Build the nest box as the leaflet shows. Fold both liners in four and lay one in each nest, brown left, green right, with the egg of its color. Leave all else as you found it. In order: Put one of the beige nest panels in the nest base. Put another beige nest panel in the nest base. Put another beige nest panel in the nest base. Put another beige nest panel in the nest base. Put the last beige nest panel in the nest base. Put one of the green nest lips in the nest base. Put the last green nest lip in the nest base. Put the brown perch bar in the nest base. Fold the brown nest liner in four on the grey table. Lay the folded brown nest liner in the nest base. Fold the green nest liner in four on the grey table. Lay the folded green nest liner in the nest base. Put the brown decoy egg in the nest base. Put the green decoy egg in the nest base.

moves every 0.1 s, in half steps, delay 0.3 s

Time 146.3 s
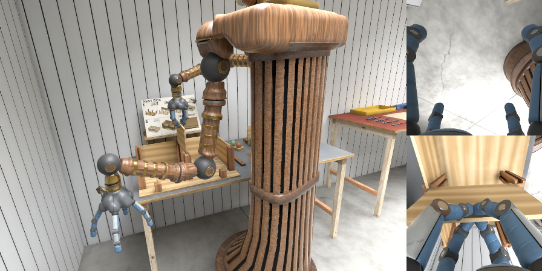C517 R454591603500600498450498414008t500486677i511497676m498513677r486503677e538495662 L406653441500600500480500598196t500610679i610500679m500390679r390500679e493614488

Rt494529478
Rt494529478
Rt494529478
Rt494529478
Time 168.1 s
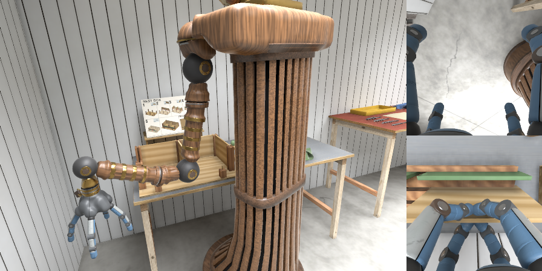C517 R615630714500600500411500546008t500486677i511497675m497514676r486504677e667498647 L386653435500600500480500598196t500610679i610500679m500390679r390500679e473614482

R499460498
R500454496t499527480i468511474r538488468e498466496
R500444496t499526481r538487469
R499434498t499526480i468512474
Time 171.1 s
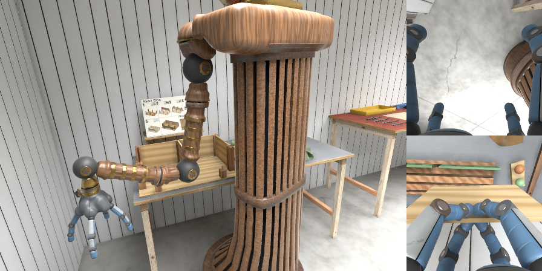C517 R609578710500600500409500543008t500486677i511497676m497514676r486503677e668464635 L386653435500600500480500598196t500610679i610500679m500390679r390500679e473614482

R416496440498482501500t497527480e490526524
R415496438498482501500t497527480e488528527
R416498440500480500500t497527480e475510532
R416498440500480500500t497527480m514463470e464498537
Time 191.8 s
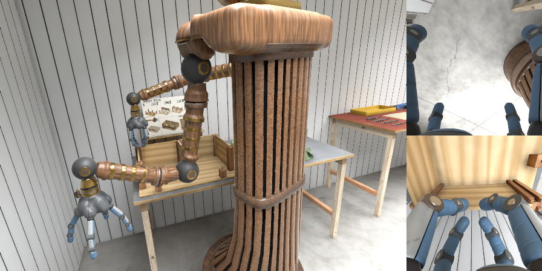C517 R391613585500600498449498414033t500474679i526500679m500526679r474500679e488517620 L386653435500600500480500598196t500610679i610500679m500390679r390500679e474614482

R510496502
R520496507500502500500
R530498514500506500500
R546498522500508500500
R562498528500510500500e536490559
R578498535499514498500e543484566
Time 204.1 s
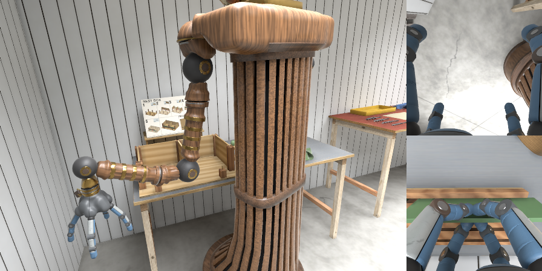C517 R618649703500600500412500547008t500486677i511496675m497513677r486503677e670510644 L386653435500600500480500598196t500610679i610500679m500390679r390500679e473614482

R492434492t498526481r539487467
R492428491t498526481i469513476m508462469
R492424491500500500500t498526481r539486467e502444490
R493424490t498526481i469514476m509462469
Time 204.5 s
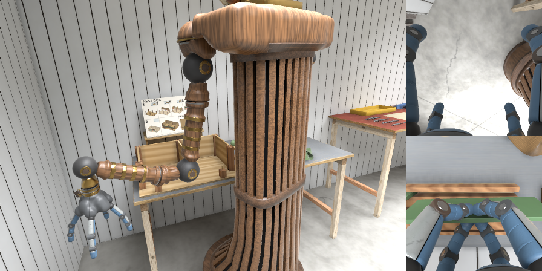C517 R617638703500600500411500546008t500486677i511496675m497513677r486503677e671502643 L386653435500600500480500598196t500610679i610500679m500390679r390500679e473614482

R492424491t498526481
R492424492t498527481i470515476r539485467
R494426492t498527481e497448488
R494432492t498527481i470516476r539484467
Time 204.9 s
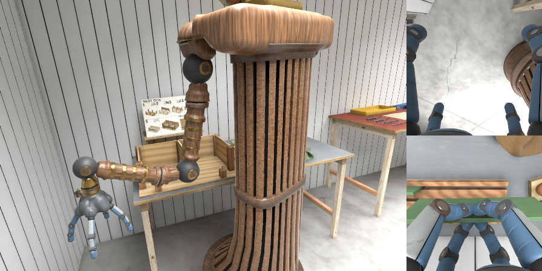C517 R616622701500600500411500547008t500486677i511496675m497513677r486503677e672490640 L386653435500600500480500598196t500610679i610500679m500390679r390500679e473614482

R494440492t498527481
R495460493t498527481m510462469r540483466
R498478496t497527481i470517476
R499490498t497527481
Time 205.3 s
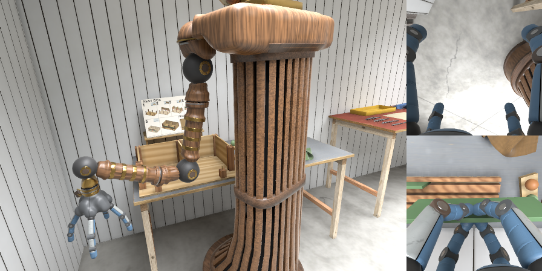C517 R614607700500600500412500547008t500486677i511497675m497513677r486503677e673479636 L386653435500600500480500598196t500610679i610500679m500390679r390500679e473614482

R499496498t497527481i470518476r540482466
Rt497527481
Rt497527481m511462469
Rt497527480i470519476r540481465
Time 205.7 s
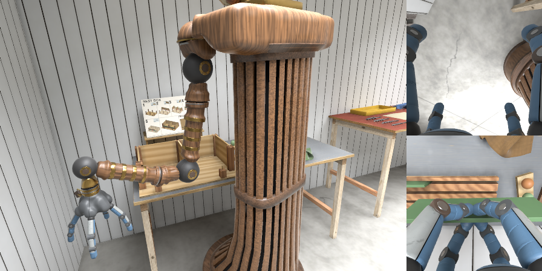C517 R614603700500600500411500547008t500486677i511497675m497513677r486503677e673475635 L386653435500600500480500598196t500610679i610500679m500390679r390500679e473614482

R498496496t497527480
R495498493t497527480i470520476r540480465
R486498488t497527480
R474498480t497527481i470521476
R458496472t497527480m512462468r540479464e483488516
R445496462t497527480
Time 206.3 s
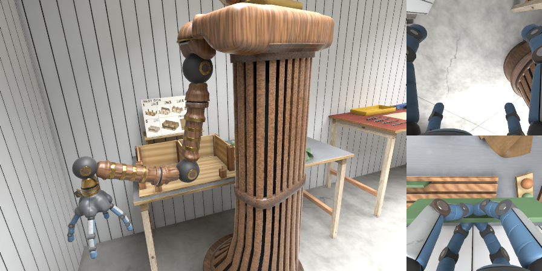C517 R613603699500600500412500547008t500486677i511497675m497513677r486503677e673476635 L386653435500600500480500598196t500610679i610500679m500390679r390500679e473614482

R430496453t496527480i471522476
R422496448t496527480e471494530
R416496446t496527480e466492534
R413496443t496527480m513462468e462496538
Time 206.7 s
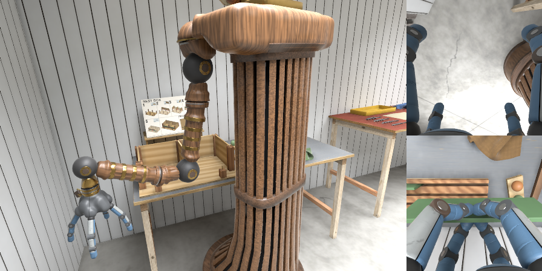C517 R601603691500600500412500547008t500486677i511497675m497513677r486503677e669474639 L386653435500600500480500598196t500610679i610500679m500390679r390500679e473614482

R413496443t496527480e459502541
R415496443t496527480e455504543
R415498443t496527480r540479465
R413498443t496527480
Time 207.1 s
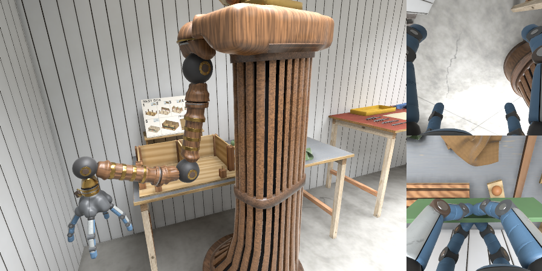C517 R582602680500600500411500547008t500486677i511497675m497514677r486503677e661472647 L386653435500600500480500598196t500610679i610500679m500390679r390500679e473614482

R413498443t496527480m514462468
R415498443t496527480e429516552
R413498443t496527480
R413496443t496527480
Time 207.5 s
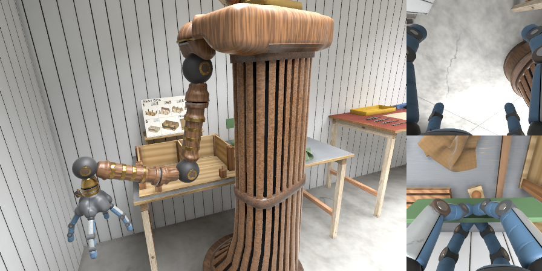C517 R563602667500600500412500547008t500486677i511497675m497514677r486503677e650476657 L386653435500600500480500598196t500610679i610500679m500390679r390500679e473614482

R415496443t495527480e415522547
R415498443t495527480e408520545
R415498443t495527480e402524541
R415498443t495527480m515462468
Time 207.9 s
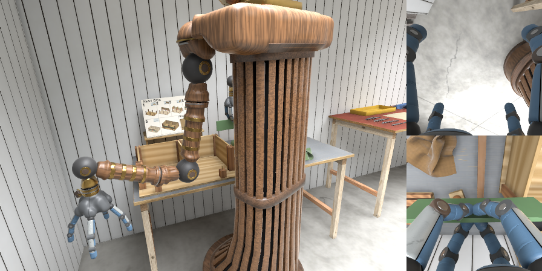C517 R546602657500600500412500547008t500486677i511497675m497514677r486503677e638479666 L386653435500600500480500598196t500610679i610500679m500390679r390500679e473614482

R418498439t495527480
R420498438t495527480e395526525
R423498435t495527480e389520519
R430498436t495527480
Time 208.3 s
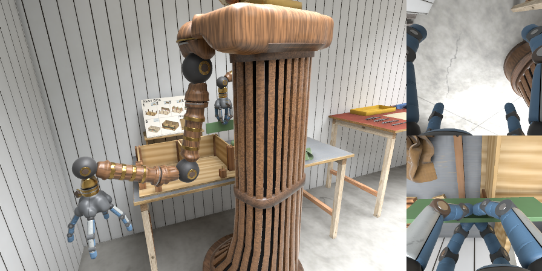C517 R525602643500600500412500547008t500486677i511497675m497514677r486503677e611485677 L386653435500600500480500598196t500610679i610500679m500390679r390500679e473614482

R459498459t495527480
R487500486t495527480
R504498500501500502500t495527480
Rt495527480m516462468
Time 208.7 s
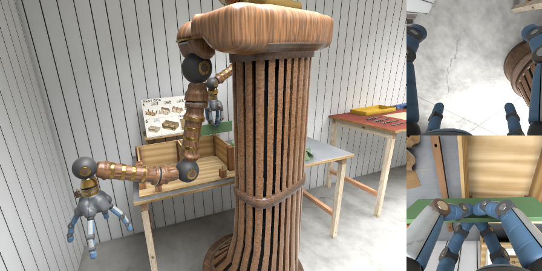C517 R510602631500600500412500547008t500486677i511497675m497514677r486503677e594488680 L386653435500600500480500598196t500610679i610500679m500390679r390500679e473614482

Rt495527480
Rt494527480
Rt494527480
Rt494527480
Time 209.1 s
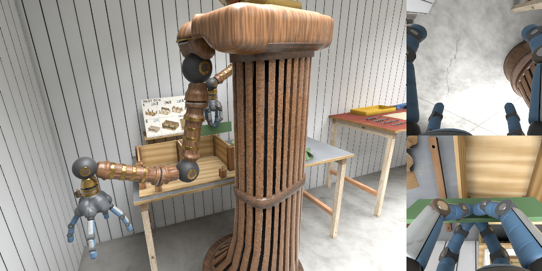C517 R510602631500600500412500547008t500486677i511497675m497514677r486503677e591489680 L386653435500600500480500598196t500610679i610500679m500390679r390500679e473614482

R503500501t494527480m516461467
Rt494527480
Rt494528480
R504498498t494528480i470523476m517462467
Rt494528480
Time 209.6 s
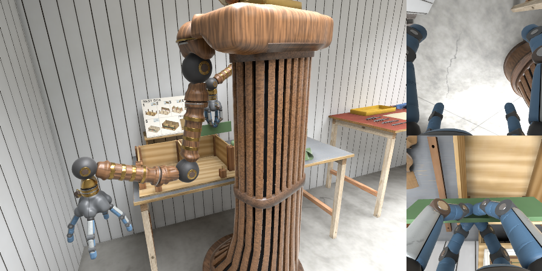C517 R510602631500600500412500547008t500486677i512497675m497514677r486503677e592489680 L386653435500600500480500598196t500610679i610500679m500390679r390500679e473614482

R484498483t494528480
R453500455t494528479m517461467
R431500434502502499500t494528479e391522498
R424500428t494528479e379518490
R426500427t494528479e388520487
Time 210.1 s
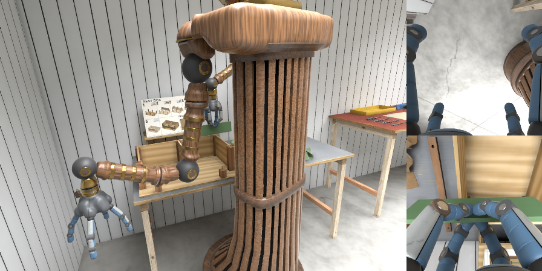C517 R509602630500600500412500547008t500486677i512497676m498514677r486503677e590490680 L386653435500600500480500598196t500610679i610500679m500390679r390500679e473614482

R428500428t494528479i470523475e395520482
R429500430t493528479m518461467e396522475
R427498431t493528479e401522470
R427500431501502502500t493528479e403518465
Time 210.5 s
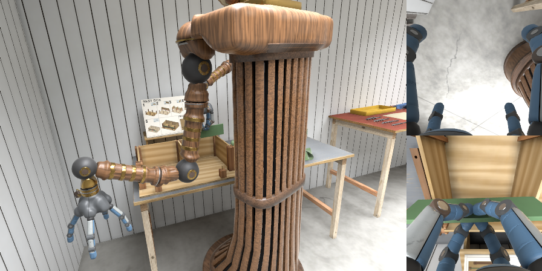C517 R491603613501600501412500548008t500486677i512497676m498514677r486503677e559496677 L386653435500600500480500598196t500610679i610500679m500390679r390500679e473614482

R427500431t493528479e404522458
R427498431t493528479e409520454
R429500430t493528479e411516449
R429500430500500504500t493528479m518461466e416514446
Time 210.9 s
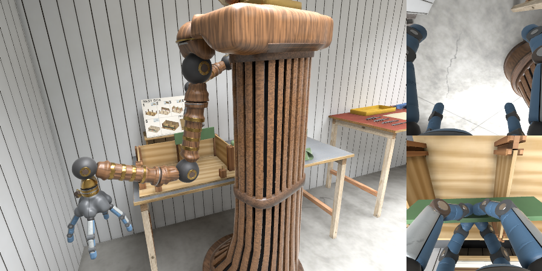C517 R476603600501600501412500548008t500486677i512497676m498514677r486503677e542499671 L386653435500600500480500598196t500610679i610500679m500390679r390500679e473614482

R429498430t493528479e419516441
R430500432501502502500t493528479e422516439
R431502434t493528479e428514437
R437502438t493528479m519461466e438518440
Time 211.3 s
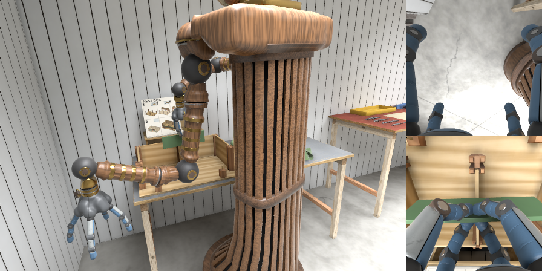C517 R459603584500600502413500549008t500486677i512497676m498514677r486503677e522502660 L386653435500600500480500598196t500610679i610500679m500390679r390500679e473614482

R444502444t493528479e445516443
R452506453500500504500t493528479e458514453
R463508464t493528479e465514458
R473508472t493528479e476510469 Le497502497
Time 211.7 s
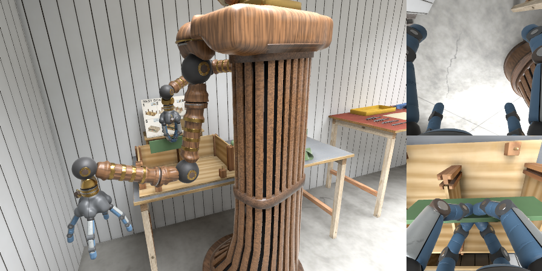C517 R444604570501600502413500549008t500486677i512497676m498514677r486503677e506506647 L386653435500600500480500598196t500610679i610500679m500390679r390500679e473614482

R483510479t493528479
R487504486t493528479
R494506492t493528479
R497502497t493528479
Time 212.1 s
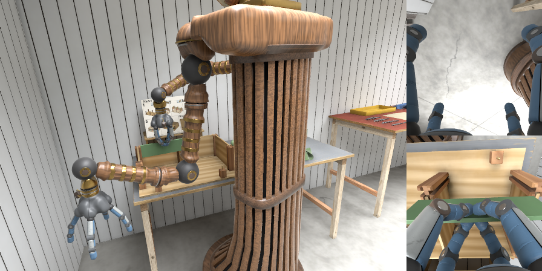C517 R434607561500600502413499550008t500486677i512497676m498514677r486503677e498508637 L386653435500600500480500598196t500610679i610500679m500390679r390500679e473615482

R499500498t493528479
Rt493528479m520461466
R504498498t493528479
Rt493528479
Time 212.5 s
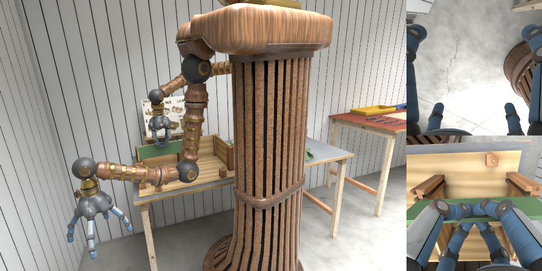C517 R432608559499600502413498550008t500486677i512497676m498514677r486503677e497510635 L386653435500600500480500598196t500610679i610500679m500390679r390500679e474614482

Rt493528479
Rt493528479
Rt493528479
Rt493528479
R504496500t493528479
Rt493528479
Rt493528479
R504498498t493528479
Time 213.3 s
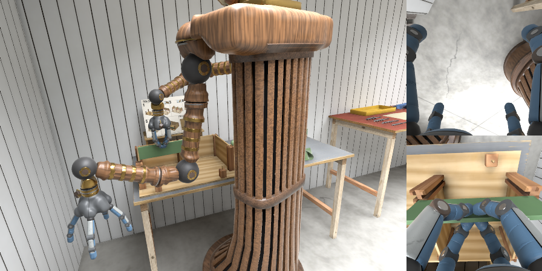C517 R432608559499600502413498549008t500486677i512497676m498514677r486503677e497510635 L386653435500600500480500598196t500610679i610500679m500390679r390500679e474614482

Rt493528479
Rt493528478m520461465
Rt493528478
R504500498t493528479i469523474
R504504498t493528479
R504506498500502500500t493528479
R504506498t493528479
R503506497t493528479
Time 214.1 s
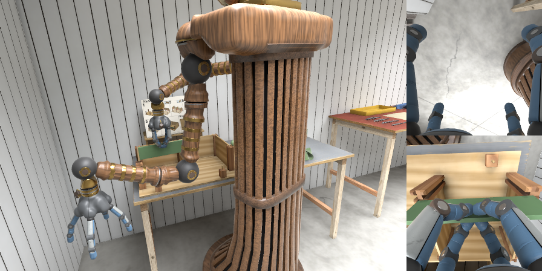C517 R432608558499600502413498549008t500486676i512497676m498514677r487503677e497510635 L386653435500600500480500598196t500610679i610500679m500390679r390500679e474614482

R503504497498500501500t493528479
Rt493528479
Rt493528479
R503498501t493528479
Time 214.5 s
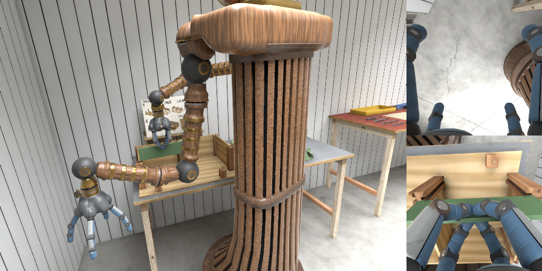C517 R432610558499600502414498550008t500486676i512497676m498514677r487503677e496511635 L386653435500600500480500598196t500610679i610500679m500390679r390500679e474614482

Rt493528479
Rt493528479
Rt493528479
Rt493528479
R504500500t493528479
R504504500t493528479
R504506498t493528479
R502506499t493528479
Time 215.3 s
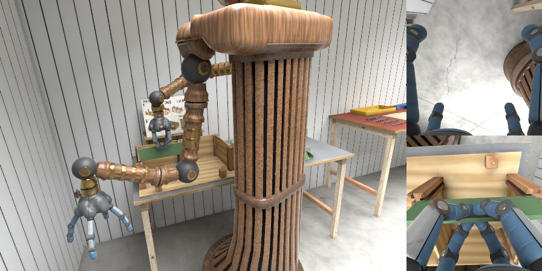C517 R432611558499600501414499550008t500486676i512497676m498514677r487503677e497512635 L386653435500600500480500598196t500610679i610500679m500390679r390500679e474614482

R503506501t493528479
R503508501t493528479
R504508500t493528479
R504506498t493528479e495500493
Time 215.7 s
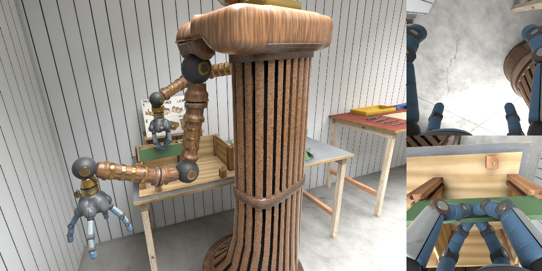C517 R432612558499600501414499550008t500486676i512497676m498514677r487503677e497513635 L386653435500600500480500598196t500610679i610500679m500390679r390500679e474614482

R504506498t493528479
R502506499t493528479
R503506501t493528479
R503506501t493528479
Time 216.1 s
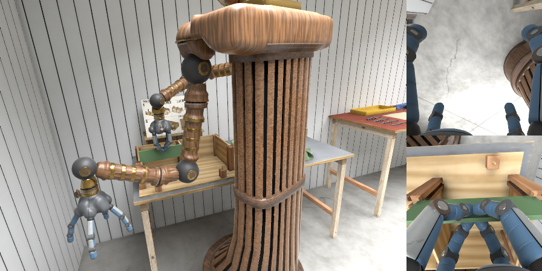C517 R432614558499600501414499550008t500486676i512497676m498514677r487503677e496514634 L386653435500600500480500598196t500610679i610500679m500390679r390500679e474614482

R504506498t493528479
R504504498t493528479
R504502498t493528479
Rt493528479
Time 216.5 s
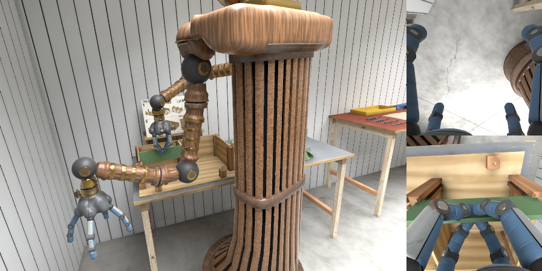C517 R432616558499600501414499550008t500486676i512497676m498514677r487503677e496514634 L386653435500600500480500598196t500610679i610500679m500390679r390500679e473614482

Rt493528479
Rt493528479
Rt492528479
Rt492528479
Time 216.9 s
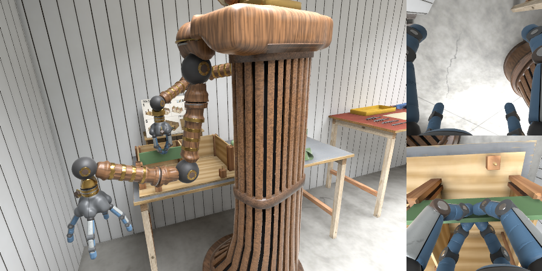C517 R432617558499600501414499550008t500486676i512497676m498514677r487503677e496515634 L386653435500600500480500598196t500610679i610500679m500390679r390500679e473614482

R503502501t492528479
R503506501t492528479
R502508499t492528479
R504508498t492528479
R504508498t492528479
R504508500t492528479
R503510501t492528479
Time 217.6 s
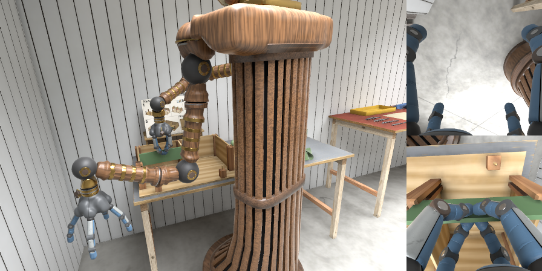C517 R432619558499600501414499550008t500486676i512497676m498514677r487503677e496516634 L386653435500600500480500598196t500610679i610500679m500390679r390500679e473614482

R503510501t492528479
R504510498t492528479
R504510498t492528479e494502492
R503508501t492528479
